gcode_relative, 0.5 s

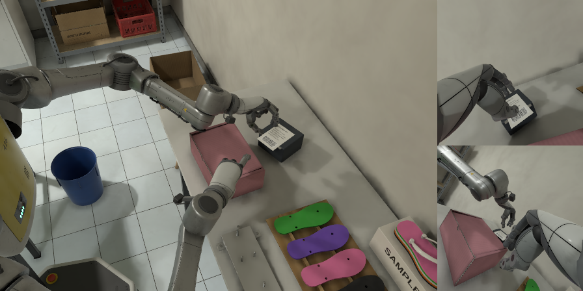R 659 42 179, 34 46 -82, 50 65 58, 23, tips 12 9 134, 22 48 132, 6 49 134, -10 118 131. L 823 232 161, 41 -15 -90, -89 -29 -35, 34, tips 15 -26 134, 25 -77 135, 7 -76 135, -11 -43 71. Base. Camera 489 -622 1063, 13 66 -74, 98 -20 0

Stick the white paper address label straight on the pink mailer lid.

T1 G91 G1 X48.5 Y-34.9 Z3.1 A1.5 B-1.9 C13.3 S23.3
T2 G91 G1 X1.5 Y-2.9 Z-31.5 A11.2 B0.7 C14.4 S36.9
T2 M100 (thumb) -0.3 3.1 1.1
T2 M100 (index) 0.1 -1.0 0.2
T2 M100 (middle) 0.1 -1.6 0.4
T2 M100 (ring) 0.0 0.0 1.3
